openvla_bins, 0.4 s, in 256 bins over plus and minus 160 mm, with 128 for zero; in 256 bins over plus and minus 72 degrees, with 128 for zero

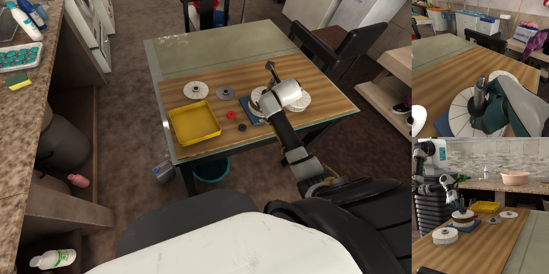R 272 -190 764, -31 10 95, 79 -52 31, 25, tips 15 18 124, 15 73 125, 7 44 71, -10 40 63, -21 39 57. Base. Camera 670, 1 -51 -86

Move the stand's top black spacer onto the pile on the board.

129 105 90 128 128 128 27 128 129 128 128 127 128 128 128 126 128 128 125 128 128 127 128 128 128
